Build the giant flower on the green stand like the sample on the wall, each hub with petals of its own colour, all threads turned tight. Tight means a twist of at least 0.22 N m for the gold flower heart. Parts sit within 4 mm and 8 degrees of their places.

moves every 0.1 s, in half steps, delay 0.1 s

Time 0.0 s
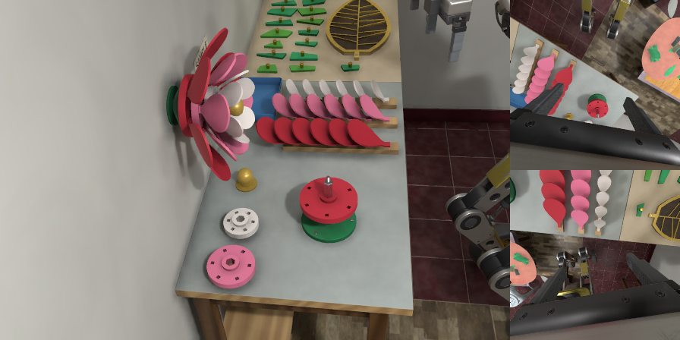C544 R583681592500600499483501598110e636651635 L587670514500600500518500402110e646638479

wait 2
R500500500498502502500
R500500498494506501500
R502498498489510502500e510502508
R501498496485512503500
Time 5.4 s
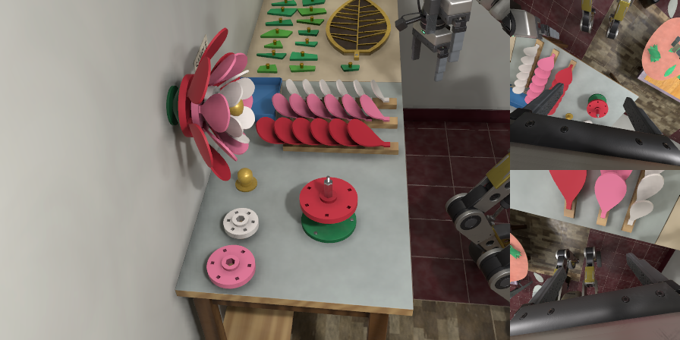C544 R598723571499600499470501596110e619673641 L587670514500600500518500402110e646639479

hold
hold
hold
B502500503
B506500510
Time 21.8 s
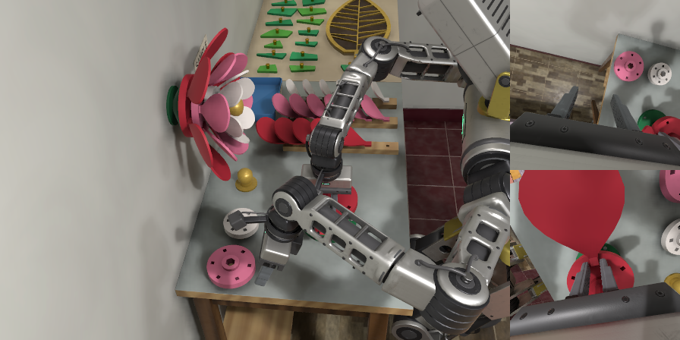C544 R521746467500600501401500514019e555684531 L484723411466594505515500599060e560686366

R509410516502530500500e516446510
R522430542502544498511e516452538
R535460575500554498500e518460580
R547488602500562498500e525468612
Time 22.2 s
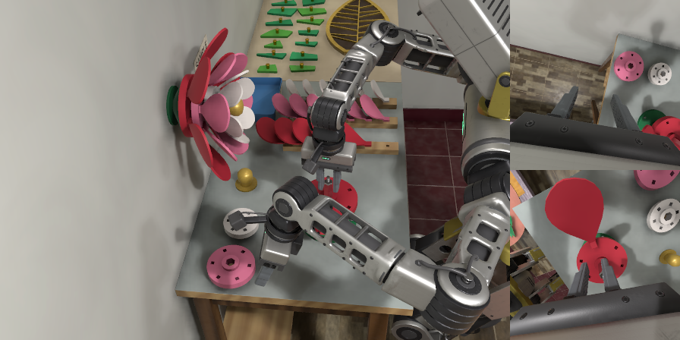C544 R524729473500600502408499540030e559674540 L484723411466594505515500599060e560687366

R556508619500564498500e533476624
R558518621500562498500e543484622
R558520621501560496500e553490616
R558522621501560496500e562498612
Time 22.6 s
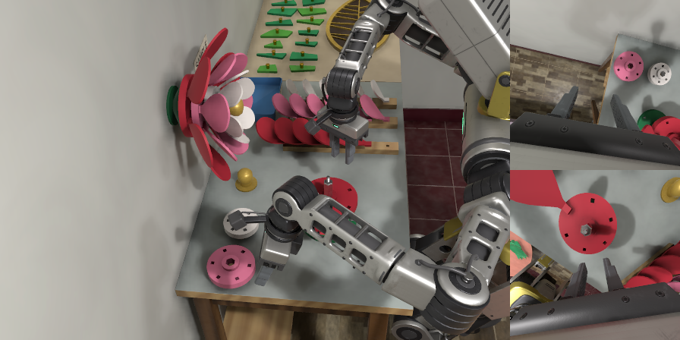C544 R535730498501600502435499576030e568670566 L484723411466594505515500599060e560687366

R556522619501560496500e571502605
R556522619500560498500e580508601
R556526619500560498500e590516595
R556530619501560496500e596524588
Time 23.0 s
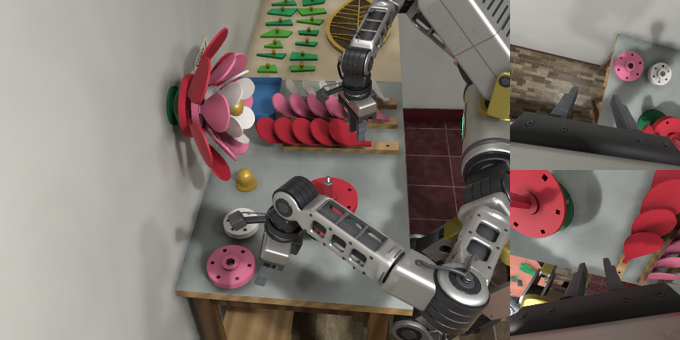C544 R547735524503600500475500597030e585671588 L484723411466594505515500599060e560686366

R551544607501554496500e588536574
R542562589500544498500e574542557
R529584557500528498500
R513598527502514498500
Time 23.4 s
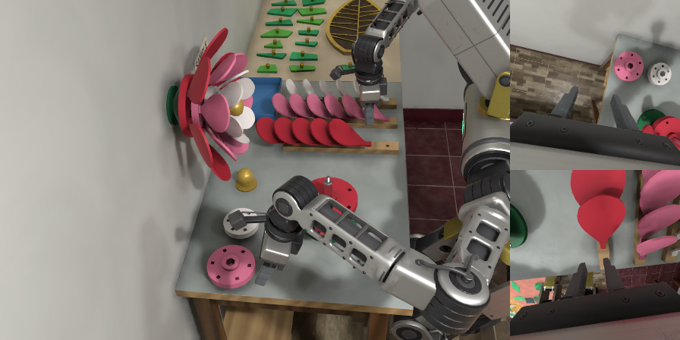C544 R557745545504600499511501599030e601680601 L484723411466594505515500599060e560686366

R505590507
R502568500
R502540500
R500518500
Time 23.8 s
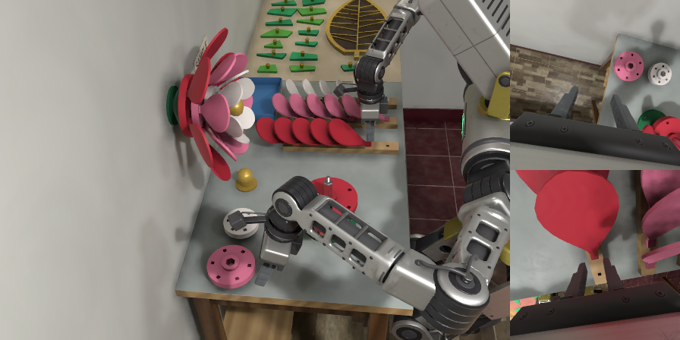C544 R558762547505600499515500599030e598686602 L484723411466594505515500599060e560686366

hold
hold
hold
R500510500500498500500
R500520498500496500500
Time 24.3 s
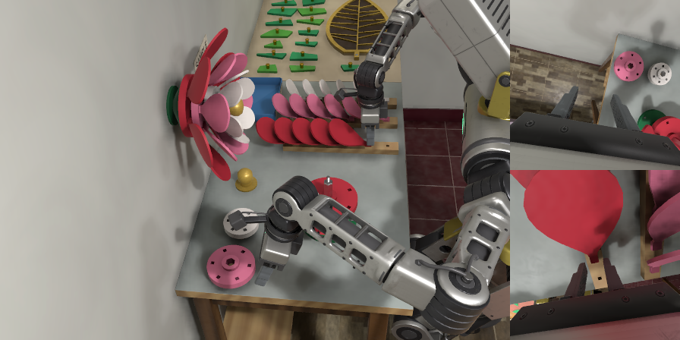C544 R558764547504600499514500599030e597687602 L484723411466594505515500599060e560686366

R500522498
R500518500
R500512500
R500506500500500500479
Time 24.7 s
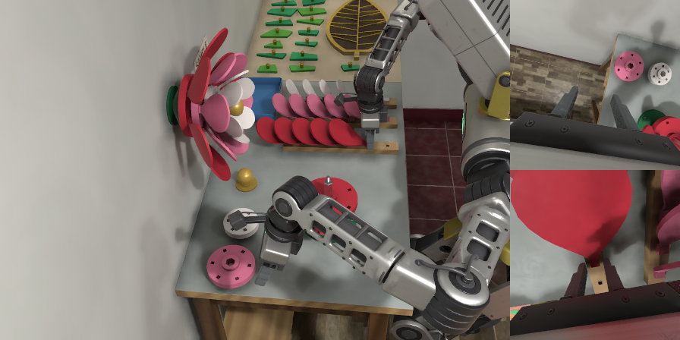C544 R558768546505600499513500599030e596689602 L484723411466594505515500599060e560686366

hold
hold
hold
R500496500
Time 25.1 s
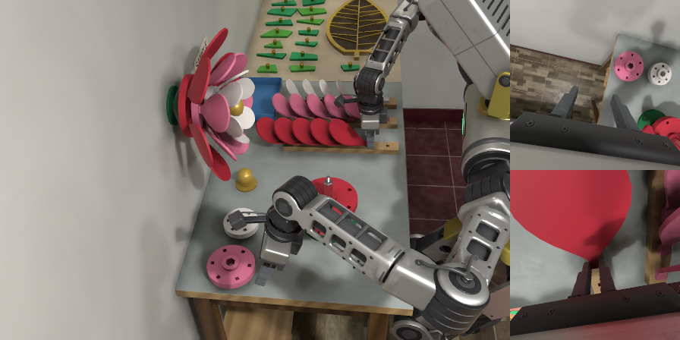C544 R558769546505600499513500599015e596689602 L484723411466594505515500599060e560686366

R500482500500500500495e504486499
R498464500500500500504e507480497
R498450500e513476499
R498440500500498500500
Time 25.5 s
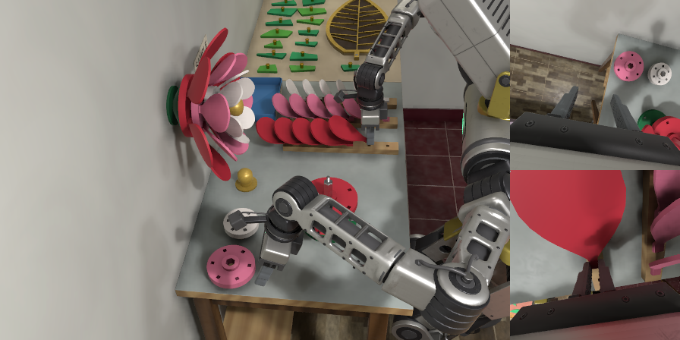C544 R557762546504600500513500599013e597685601 L484723411466594505515500599060e560687366

R495426495500494500500
R489416483500488500500
R469422454500484500500 L500500500
R445436423500480502500e427452441
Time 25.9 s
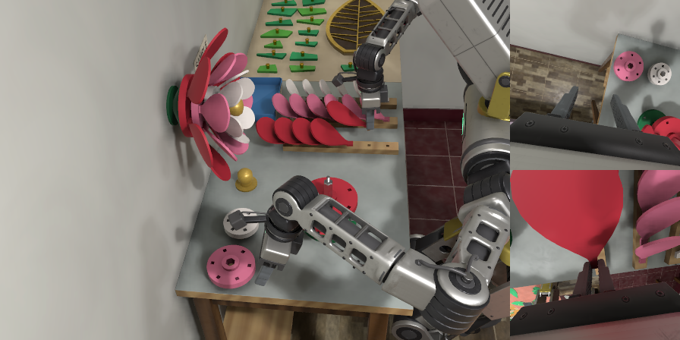C544 R554745542504600500505500600013e596678598 L484723411466594505515500599060e559687366

R431454401500480502500e408456423
R429466395500480502500e406470412
R427474392500480502500e412482405
R425474392500480502500e421490401
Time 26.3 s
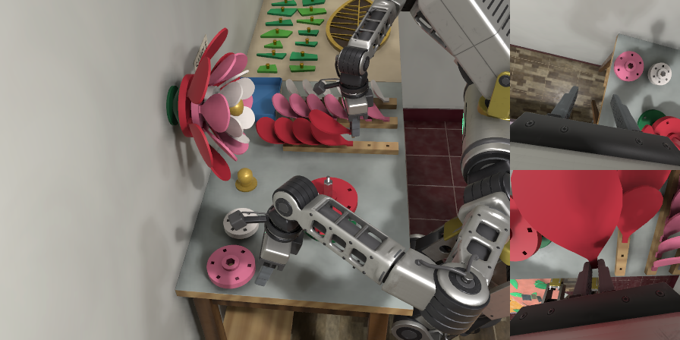C544 R540737520503600501490499599013e577671580 L484723411466594505515500599060e560686366

R426476390499480504500e430498397
R425476392499480504500e439502393
R425476392499480504500e449506387
R425476392497480503500e456514380
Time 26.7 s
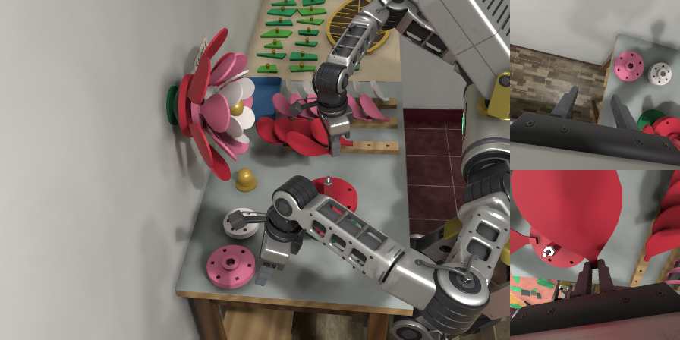C544 R525731496502600501475500597012e563671556 L484723411466594505515500599060e560686366

R428486397500480502500e467524378
R434502408500482502500e474532382
R454534439499488504500e482536420
R475560472e487536466
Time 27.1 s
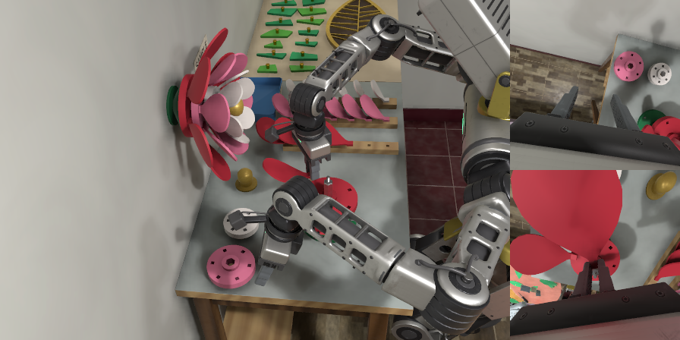C544 R512732476502600500463500593012e558677532 L484723411466594505515500599060e560686366

R489566494e489530494
R496554499500500500500
R500534502
R498516502
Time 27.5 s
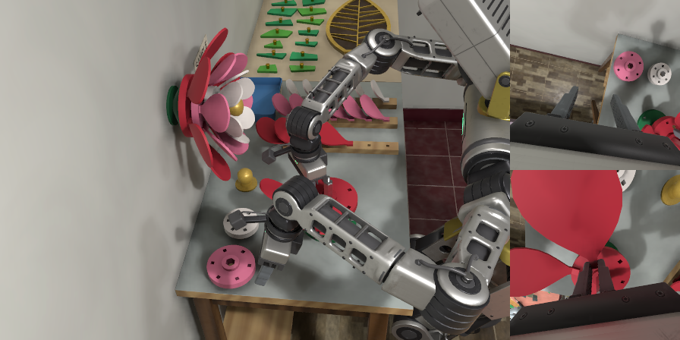C544 R511743475501600500462500593012e556682532 L484723411466594505515500599060e560686366

R500506502
hold
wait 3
R498502502
R498506502
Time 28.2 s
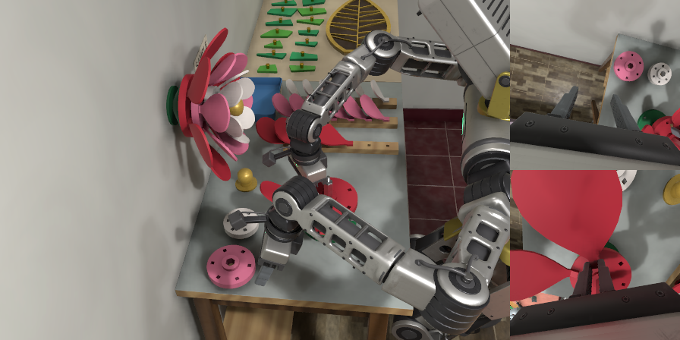C544 R511744475501600500463500593012e556683532 L484723411466594505515500599060e560686366

R498510502
R500510500
R500510500
R500510500
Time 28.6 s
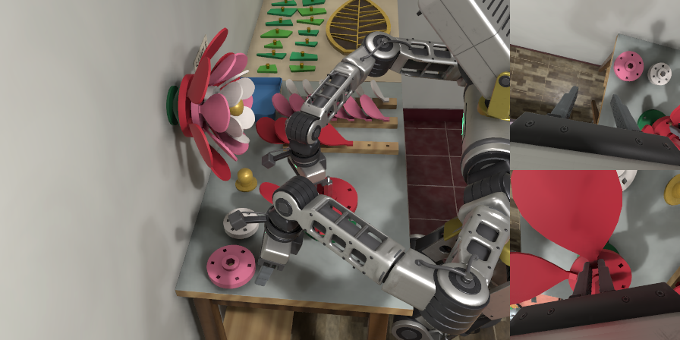C544 R511746476501600500463500593012e555684532 L484723411466594505515500599060e560686366

R500510500
R500510500
R500510500
R500510500
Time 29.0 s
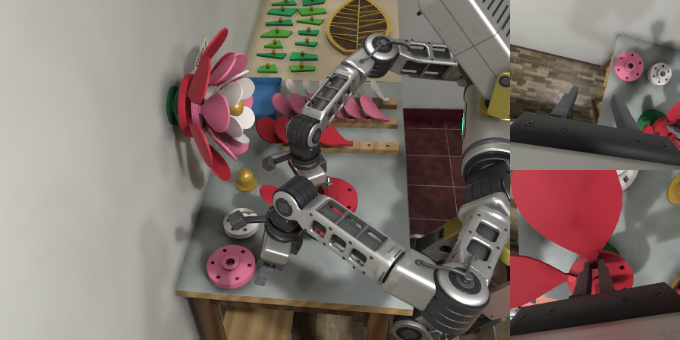C544 R511748476501600500463500593012e555685532 L484723411466594505515500599060e560686366

R500510500
R500510500
R500508500
hold
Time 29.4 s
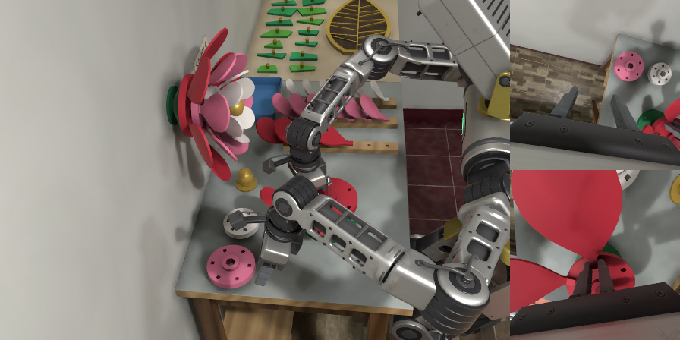C544 R511750476501600500463500593012e555686532 L484723411466594505515500599060e560686366

hold
hold
R500500500500500500510
R500500500500500500507
hold
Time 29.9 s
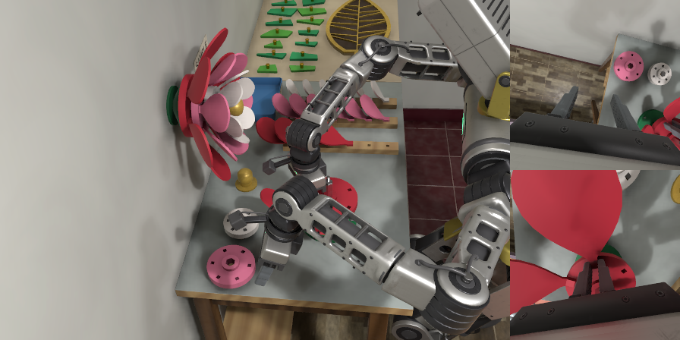C544 R511751476501600500463500593022e555686532 L484723411466594505515500599060e560686366

hold
R500488500
R500468500
R500440500500502500500
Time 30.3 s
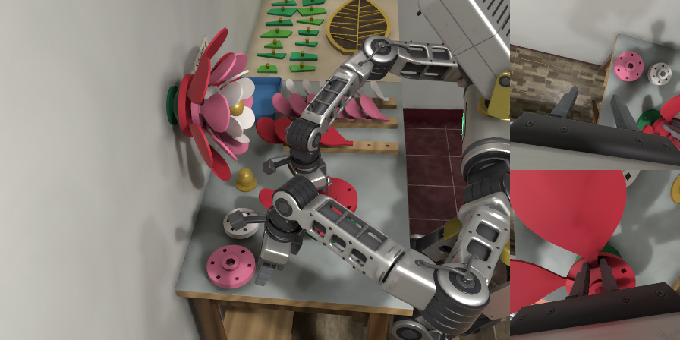C544 R511749476501600500463500593019e555685532 L484723411466594505515500599060e560686366

R500414500500506500500e514456493
R507412514500510500500
R519436535500514498500
R533472566500518498500
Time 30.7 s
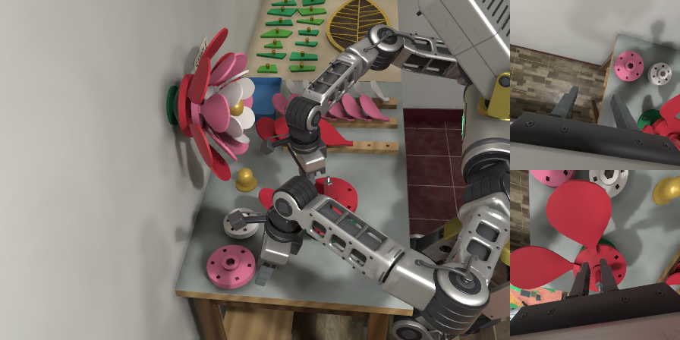C544 R512732478501600500468500595019e558676535 L484723411466594505515500599060e560686366

R545506596500520498500e521476611
R554530612500522498511e530484625
R555540616500522498500e537494621
R555544614500522498500e543504612
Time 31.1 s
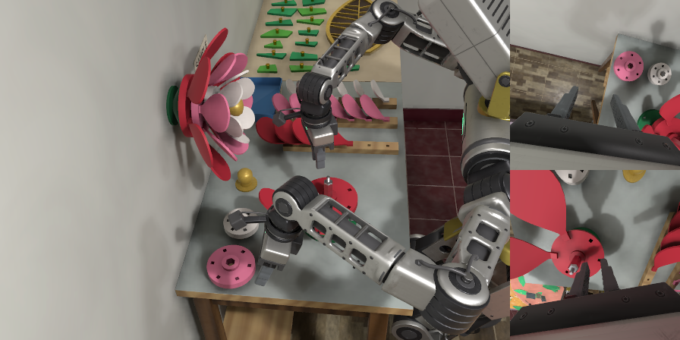C544 R521734498502600500482500598030e564672560 L484723411466594505515500599060e560686366

R556546612501520496500e551510605
R556546612501520496500e557514598
R556544612501520496500e566516594
R556544612500522498500e573520589
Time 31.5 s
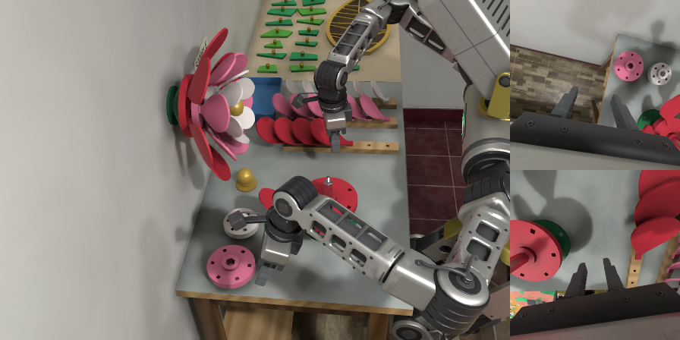C544 R533744523503600500498500600030e576675582 L484723411466594505515500599060e560687366

R554544612500522498500e578526582
R547548596500518498500e570528566
R534554569500512498500
R520554539500506498500
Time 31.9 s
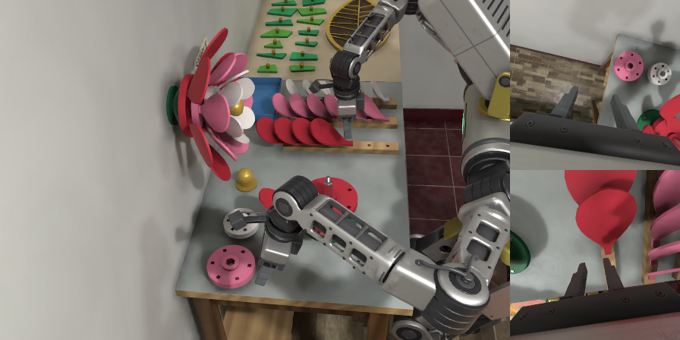C544 R543754545504600499512500599030e590681597 L484723411466594505515500599060e560686366

R509552516
R503538505
R500520500
hold
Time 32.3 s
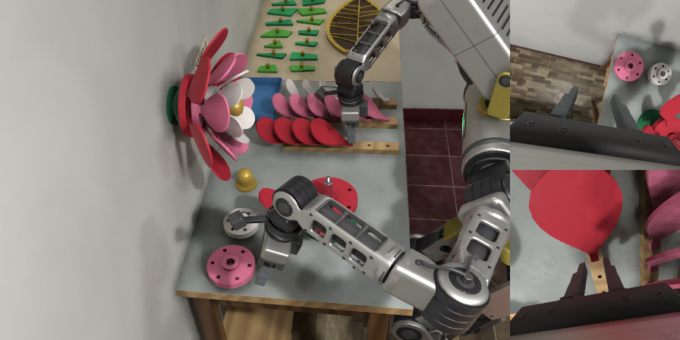C544 R545763548505600499514500599030e590685598 L484723411466594505515500599060e560686366

hold
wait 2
R500510500
R502520500
R502522500500498500500
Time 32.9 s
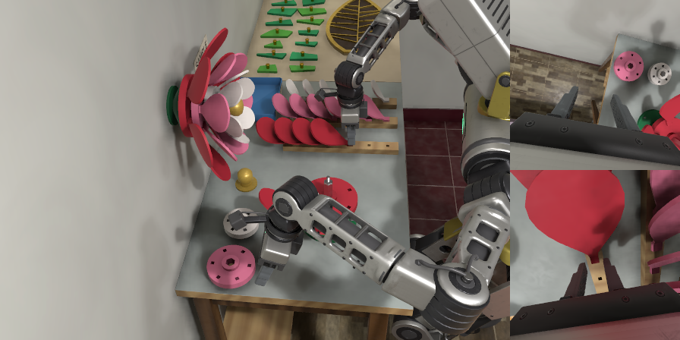C544 R545765548505600499514500599030e590686598 L484723411466594505515500599060e560686366

R502518498
R500512500
R500506500500500500479
hold
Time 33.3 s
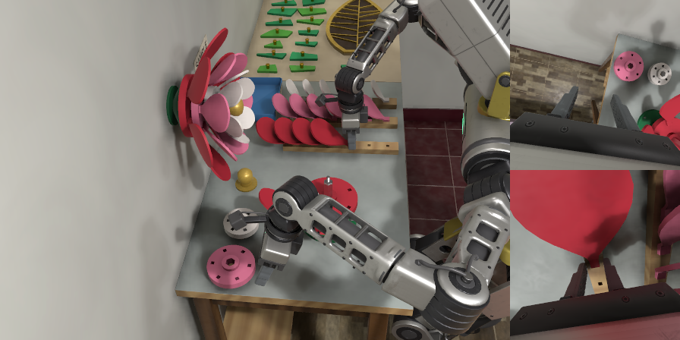C544 R545768548505600499513500599029e589688598 L484723411466594505515500599060e560686366

hold
R500500500
R500498500500500500494
R500482500500500500504
R498464500e507478497
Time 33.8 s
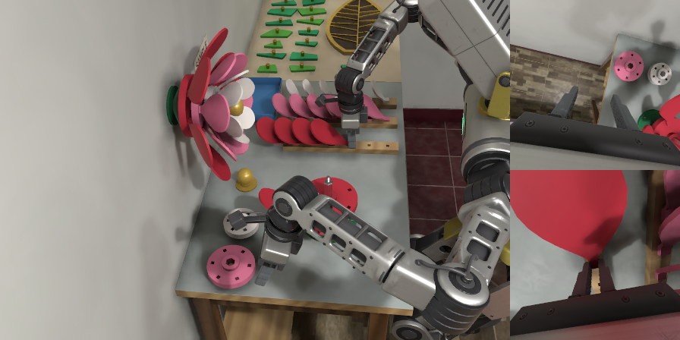C544 R545768548505600499513500599014e590687598 L484723411466594505515500599060e560686366

R498452500500496500500
R498448500500488500500
R497446495500466500500
R496448483500442500500
